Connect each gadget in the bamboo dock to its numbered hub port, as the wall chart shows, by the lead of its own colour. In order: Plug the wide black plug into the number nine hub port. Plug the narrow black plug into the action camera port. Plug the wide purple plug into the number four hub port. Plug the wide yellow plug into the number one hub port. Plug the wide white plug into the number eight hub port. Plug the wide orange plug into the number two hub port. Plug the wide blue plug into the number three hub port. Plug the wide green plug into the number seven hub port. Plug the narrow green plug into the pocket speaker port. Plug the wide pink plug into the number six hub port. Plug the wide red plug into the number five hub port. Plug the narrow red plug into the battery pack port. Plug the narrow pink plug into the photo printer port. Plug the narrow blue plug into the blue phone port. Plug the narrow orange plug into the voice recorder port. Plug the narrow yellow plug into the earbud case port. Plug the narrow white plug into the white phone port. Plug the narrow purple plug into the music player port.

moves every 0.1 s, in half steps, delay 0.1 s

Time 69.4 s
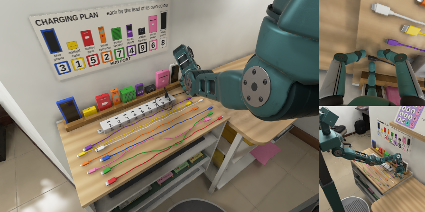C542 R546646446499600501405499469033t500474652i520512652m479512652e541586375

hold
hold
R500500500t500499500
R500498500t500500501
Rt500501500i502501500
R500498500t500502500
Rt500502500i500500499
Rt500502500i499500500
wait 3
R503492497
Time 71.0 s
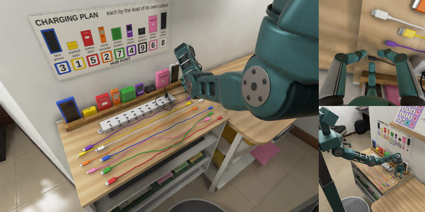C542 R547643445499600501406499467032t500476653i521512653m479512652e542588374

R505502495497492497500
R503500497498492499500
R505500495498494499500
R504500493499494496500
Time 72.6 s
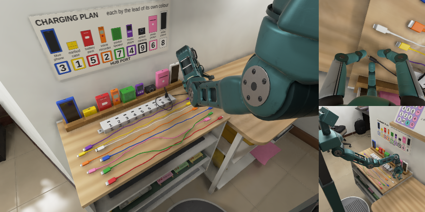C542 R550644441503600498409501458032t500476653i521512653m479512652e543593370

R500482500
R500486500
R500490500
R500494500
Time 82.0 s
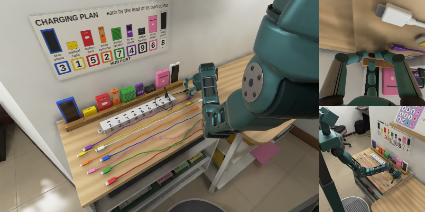C542 R546645446457578545412475459019t500479651i514508651m486508650e554611349

hold
hold
Rt500499501
R500500500i503502501
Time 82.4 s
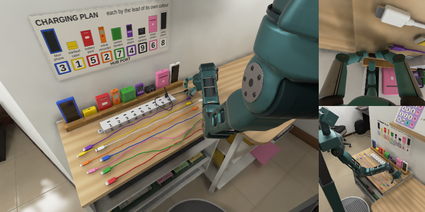C542 R547644446457578545412475459026t500478652i517510652m481511652e554611349

hold
Ri503502501
Ri503502501
R500498500t500503500i499500501m502499500
R500488500500500498500t500505500i497498501m504498500
R498476500500500494500t500505500i496498500
R495474497499502482500t500505500i495497500m504498500
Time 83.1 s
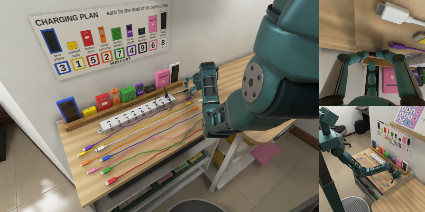C542 R547643446458579545412476459022t500481653i517510653m483510652e554611349

R492476494498502469500t500501500i498499499m501500500
R487480489500502459500t500506497i491495496m508496496
R483482484502502452500t500502500i498499500m502499500
R481486482506500449500t500504498i495497498m504497498
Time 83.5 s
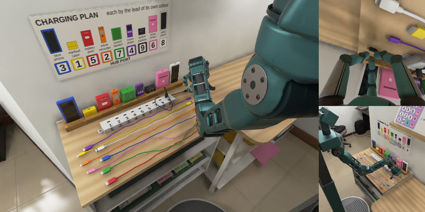C542 R545638444479587545408499461010t500486651i511506651m488507651e549611350

R481488482508500450500t500508497i491495495m509495495
R483492482510500452500t500499501i502501501m499500501
R483496482513498453500t500500501i499499500m501500500
R486500485514496457500t500496502i505503503m496503503
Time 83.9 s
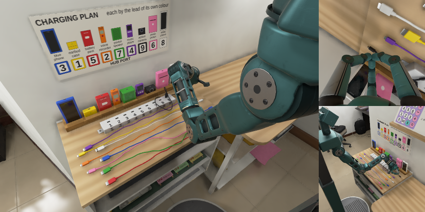C542 R542635441511585551414534462003t500489651i508505650m491505650e541613346

R491502490512498466500
R495502495509498477500t500498501
R498504499506498484500
hold
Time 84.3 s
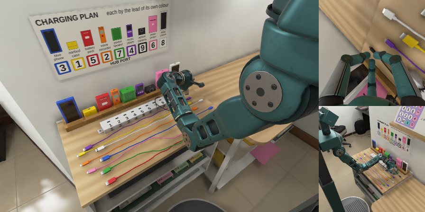C542 R541635439529576558426556464010t500487652i511506652m488507652e537615340

R500500500501500498500
hold
hold
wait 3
R504506509
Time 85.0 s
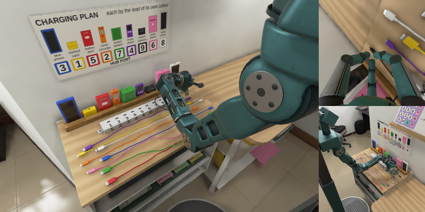C542 R541636439531575559427558464011t500486653i511507652m488507652e537615340

R511514518500498500500
R514522523500496500500
R514526523
R509526518502498500500
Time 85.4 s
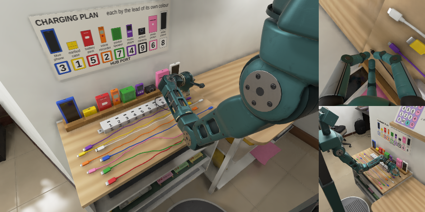C542 R543640443530575559428558463011t500486653i512507652m488507652e538614342

R505522511
R503516505
R502510501
hold
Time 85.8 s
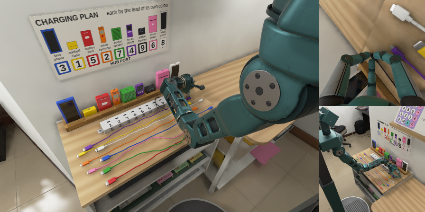C542 R544643445530574560428559463010t500486653i512507652m489507652e538614342

R500506500498500500500m499501501
R500506500
Rm498501502
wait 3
Rm497502502
hold
hold
Rm496502502
hold
R499506502
R497504505
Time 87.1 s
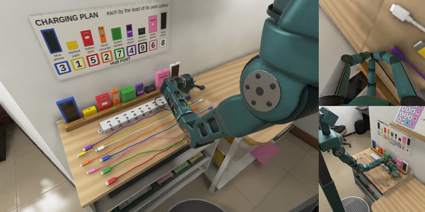C542 R544643445530574560428559463010t500486653i512507652m489506652e538614343

R495504505m496503502
R494504508
R494506508m495503502
R495506505
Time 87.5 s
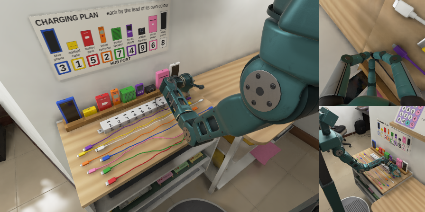C542 R543643447530574560428559463012t500486653i512507652m487507653e538613344

R497504503
Rm500500501
Rm501499500
hold
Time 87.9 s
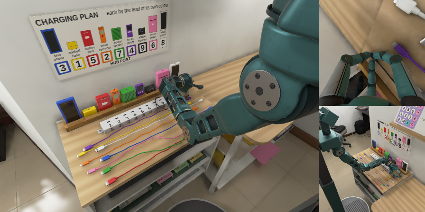C542 R543644447530575560428558463014t500486653i512507652m484509654e537612345

Rm502499499
Rm503498499
Rm503498499
Rm503498499
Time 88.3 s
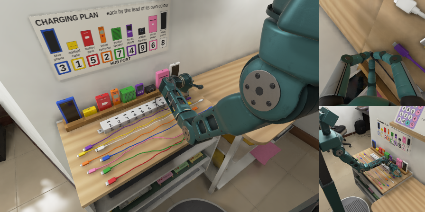C542 R543644447530575560428558463012t500486653i512507652m486508654e537612345

Rm502499499
Rm501499499
hold
Rm500500499
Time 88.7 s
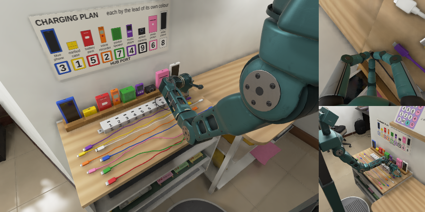C542 R543644447530575560428558463010t500486653i512507652m489506652e537612345

hold
hold
hold
Rm499501501
